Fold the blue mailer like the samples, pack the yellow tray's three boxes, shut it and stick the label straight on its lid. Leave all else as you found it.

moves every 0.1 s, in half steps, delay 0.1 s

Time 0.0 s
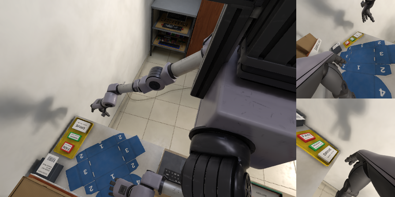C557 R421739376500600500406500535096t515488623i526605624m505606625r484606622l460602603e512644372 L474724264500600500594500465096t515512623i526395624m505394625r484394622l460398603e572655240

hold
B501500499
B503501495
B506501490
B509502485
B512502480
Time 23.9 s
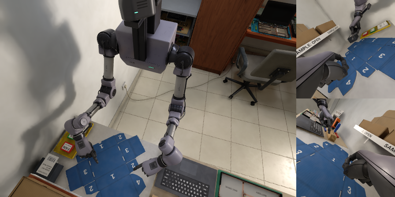C557 R418749308513597478548474416000t532578594i526607624m505540564r489537559l473536555e433723409 L498749289477597492592524532000t533422594i526390622m505460564r489463559l473464555e548725375

R500516500e501522497 L500514500e501522497
hold
hold
R501502493500502500500
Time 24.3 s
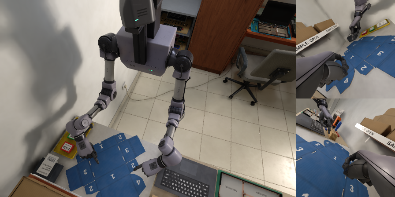C557 R418753308513597478548474416000t532578594i526607624m505540564r489537559l473536555e433728409 L498752290477597492592524532000t533422594i526390622m505460564r489463559l473464555e548730375

R498504460497510499500 L500510500
R496504422494518497500 L500518500
R496504402494522497500 L499524498
R495508400492522498500 L499524498
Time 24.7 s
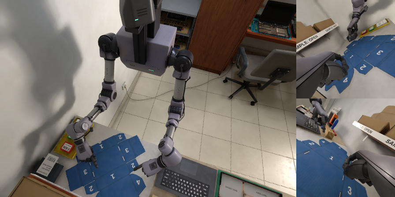C557 R418753301512596475543472414000t532578594i526607624m505540564r489537559l473536555e434725404 L498754290477597492592524532000t533422594i526390622m505460564r489463559l473464555e548730375

R497520403492522498500 L500526500
R495532409493520499500 L501528502
R496542415495518498500 L500526500
R495546425496514500500 L501522497
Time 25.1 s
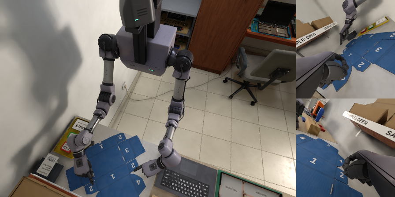C557 R417757280511595469529467410000t532578594i526607624m505540564r489537559l473536555e434716390 L498759290477597492592524532000t533422594i526390622m505460564r489463559l473464555e548730376

R497540445496510500500 L500516500
R497520474 L500508500
R499508494498504501500
hold
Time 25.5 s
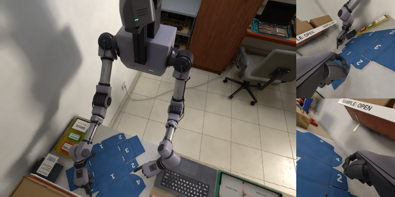C557 R417764269509594466522465409000t532578594i526607624m505540564r489537559l473536555e432704379 L498762289477597492592524532000t533422594i526390622m505460564r489463559l473464555e548731377

hold
hold
hold
R501524502 L501524502
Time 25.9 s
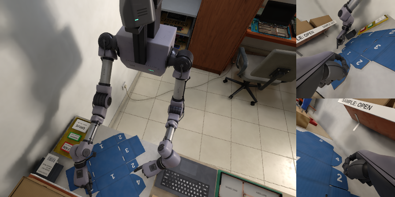C557 R416764269508594466521465409000t532578594i526607624m505540564r489537559l473536555e432705379 L498763289477597492592524532000t533422594i526390622m505460564r489463559l473464555e548731377

R504546503 L504544503
R505550504497506504500 L504552503
R507542505497512506500 L503542501
R512536505498514508500 L503532501
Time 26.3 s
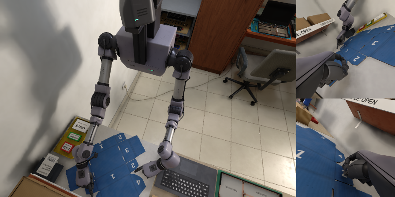C557 R417771269507593465520464409000t532578594i526607624m505540564r489537559l473536555e431701377 L499769290477597492592524532000t533422594i526390622m505460564r489463559l473464555e548731377

R508524502497512506500 L501520502
R504518500497512506500 L499514498
R503516501495512507500i500503498 L499514498
R506514503i500502498 Li500499499
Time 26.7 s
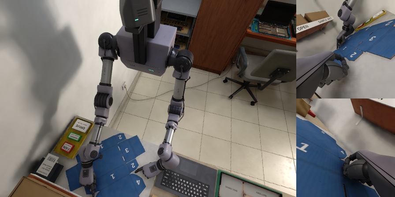C557 R418776269500593463513463408000t532578594i526608623m505540564r489537559l473536555e435703378 L499775290477597492592524532000t533422594i526390622m505460564r489463559l473464555e548731377

Rt500500501i500502498
Rt501499502i500502497 Li500501500
R503510505503500501500t501499503i500503497 L501504502i500502501
Rt501498503i500502497 Li500502501
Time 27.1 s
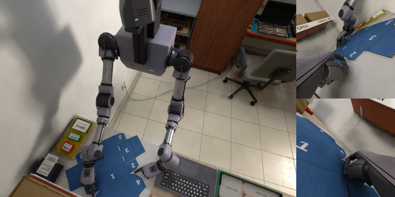C557 R418777269497592460511461409000t532579592i526610623m505540564r489537559l473536555e436705379 L499775289476597492592525532000t533422594i527388620m505460564r489463559l473464555e548731377

Rt501497504i500501497 Li500503501
R505508504i500499500 L498504501
R513506511t500496505i500498502 L490504499
R522506520i500496503 L480504497i500503501
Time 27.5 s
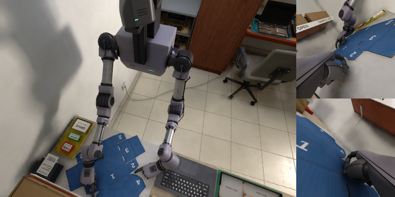C557 R418777269496592460511461409000t533580592i527611619m505540564r489537559l473536555e437705379 L498775289476597492591525532000t533422594i527389621m505460564r489463559l473464555e548731377

R524506523t500495505i500499501 L476504498
R519506522502498499500 L476504498i500502501
R506506515505486497500 L489506497i500502501
R495506507509472495500i500501500 L506506494
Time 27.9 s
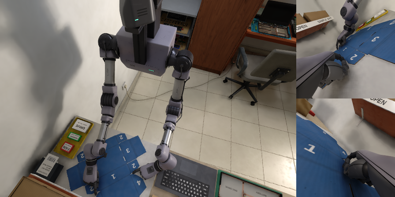C557 R422777272497592461511461408000t532579594i526609621m505540564r489537559l473536555e441712385 L494775288476597492591525532000t533422594i526392621m505460564r489463559l473464555e544730376

R488504502510466494500t501495504 L507506496
R490502503510468494500 L507504496i500501501
R500502509507474496500 L514504492
R507504517505480497500 L525504488
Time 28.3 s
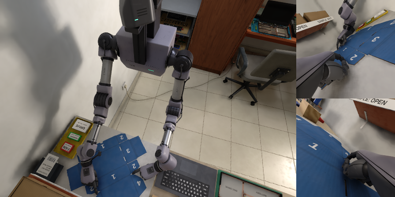C557 R420776273507594466527466410000t533577595i527611621m505540564r489537559l473536555e431704379 L495775288476597492592526531000t533422594i526390621m505460564r489463559l473464555e545730375

R511504524505482497500 L532504487
R508504527505486497500t500499502i500498501 L530504488i500503501
R506504531503490498500 L524504489
R503504535503492501500t499500501 L517504490499496498500
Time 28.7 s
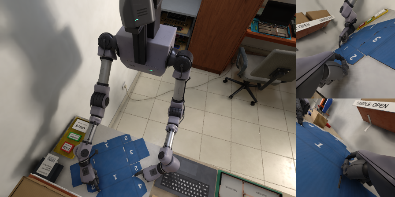C557 R421776276512594470537467413000t533575597i527613620m505540564r489537559l473536555e429704379 L500775285476597492592525531000t533422594i527388621m505460564r489463559l473464555e548729373

R500504541t499501500 L511504491i500505502
R495504544503498501500t499501499i500496502 L505504493502496499500
R491502549504500500500t500502498i500495502 L499504494i499505502
R488502552505500502500t500502497i499493502 L494504494500496500500i499505502
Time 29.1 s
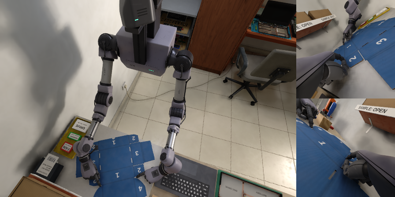C557 R421776283513595471539468414000t532576597i527614620m505540564r489537559l473536555e432714388 L502775283476597491591525533000t533422594i527388621m505460564r489463559l473464555e550728371

R486502556505500502500 L489504497
R483502560505500502500 L484506500i500504501
R480504562505498502500i499494502 L477506504501496497500
R478504563505494502500i499494502 L472506507
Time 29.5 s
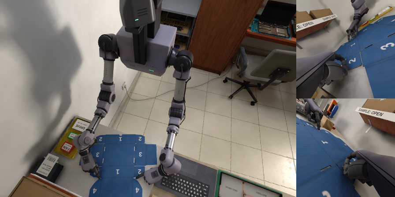C557 R418776293512596473539470413000t532578594i527612620m505540564r489537559l473536555e433723399 L500775282475596490590527534000t533422594i526392622m505460564r489463559l473464555e548728371

R474502565505488502500 L469508510
R474504565506484503500i499493502 L467508511
R478504556504486503500i499493503 L472508511i500501500
R485506543504490503500 L479510512
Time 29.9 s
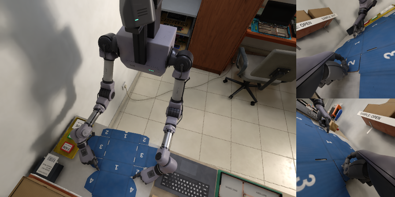C557 R413775305512596476545473415000t532578594i527611620m505540564r489537559l473536555e429727408 L494775282475596490590527536000t533422594i526392622m505460564r489463559l473464555e544728372

R492508527 L490510510i500501501
R498506513504496500500 L495508507i500500501
Ri499492503 Li500500501
Ri499491503
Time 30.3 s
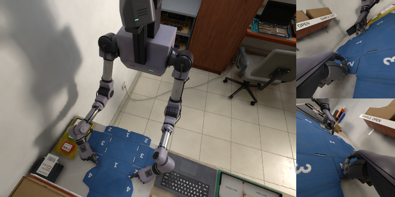C557 R412775310513596477548473416000t532578594i527612621m505540564r489537559l473536555e427729412 L492775283475596490590527536000t533422594i526391622m505460564r489463559l473464555e542729373

hold
R498500508 Li500500499
R498482508
R490470506502500503500i499492502 L497508506
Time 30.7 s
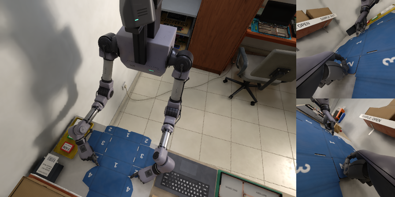C557 R412775310514596477548473417000t532578594i526610621m505540564r489537559l473536555e427728412 L492775283475596490590527536000t533422594i526390622m505460564r489463559l473464555e542729373

R469476497501504502500i500498500 Li500501501
R457492492500506500500i501505498
R469512494i501507498
R488524500
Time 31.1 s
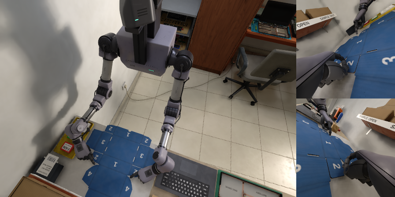C557 R406771310512597477546474415000t532578594i526604623m505540564r489537559l473536555e424728411 L492776283476596490590526536000t533422594i527389621m505460564r489463559l473464555e541729373

R501526502i500503499 Li500502501
R501520502
hold
Li500504501
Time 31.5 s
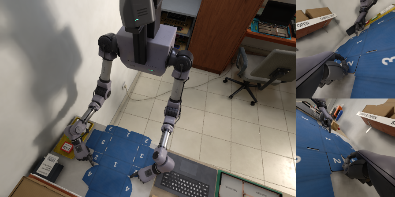C557 R405775310512597477546474415000t532578594i527611621m505540564r489537559l473536555e423727411 L491776283476596490590526536000t533422594i527388621m505460564r489463559l473464555e541729373

R501506502i500498501 Li500503501
hold
Li500503502
R504504503i500497502 L497506504i500504502
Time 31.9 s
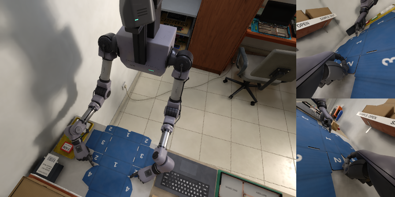C557 R405775310513596476546473415000t532578594i527612620m505540564r489537559l473536555e423727411 L491776283475596490590527536000t533422594i527389621m505460564r489463559l473464555e541729373

R513504507 L492504502
R524504510i500496501 L488504502i500503501
R529506507i500499500
R525506504 Li500501500
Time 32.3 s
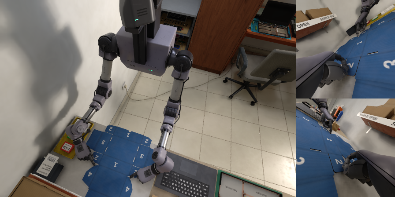C557 R408775310513596476546473415000t532578594i526610622m505540564r489537559l473536555e424728412 L490775283475596490589527536000t533422594i526394623m505460564r489463559l473464555e541728373

R518506504503496501500i500499500 L500508504i500499500
R515508503503494501500 L504510507i500498499
R513508502504494503500i500500501 L507510505i500497499
R511508503i500500501 L507510505i500497499
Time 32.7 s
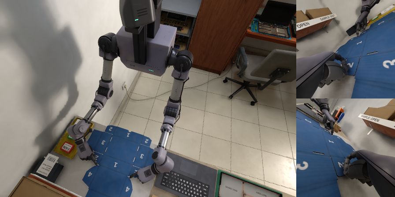C557 R410775310513596476547473416000t532578594i526609621m505540564r489537559l473536555e426729413 L491775283475596490589527536000t533422594i526392622m505460564r489463559l473464555e541728373

R509508504
Ri500499500
L500506504501500497500
hold
Ri500500499
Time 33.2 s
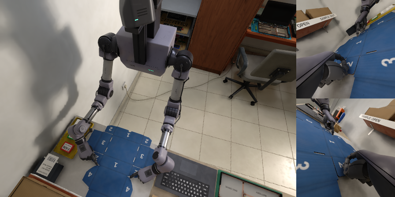C557 R411775311513596476548473416000t532578594i526610622m505540564r489537559l473536555e427729413 L491775283475596490589527536000t533422594i527389621m505460564r489463559l473464555e542729373

Li500501500 B499500500
B498501499
Ri500499501 B496501499
Ri500498501 B494502499
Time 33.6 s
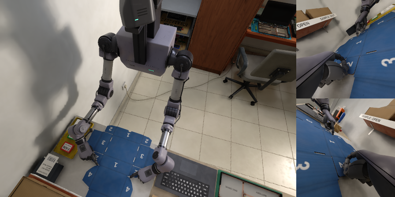C557 R411775311513596477548473416000t532578594i527611620m505540564r489537559l473536555e427729413 L491776283476596490589527536000t533422594i527389621m505460564r489463559l473464555e542729373

Li500502501 B493502499
Ri500498501 B492503498
B491503497
R506506506503498501500 Li500503501 B490503497
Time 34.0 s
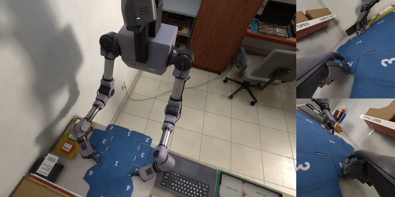C557 R412775313513596477548474416000t532578594i527611621m505540564r489537559l473536555e429729415 L493775285476596490590526536000t533422594i527389621m505460564r489463559l473464555e543729375

B490503498
Ri500497501 B490503498
B490503498
B490503498
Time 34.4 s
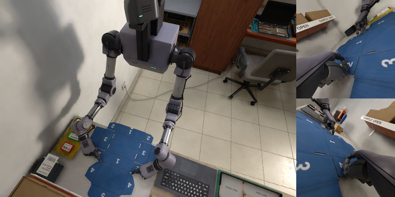C557 R414775318513596477547474416000t532578594i527611621m505540564r489537559l473536555e431729419 L494775289476596490590526535000t533422594i527389621m505460564r489463559l473464555e545729379

Li500503501 B491503498
Li500503502 B491503498
Ri500497502 B492503498
B494502498
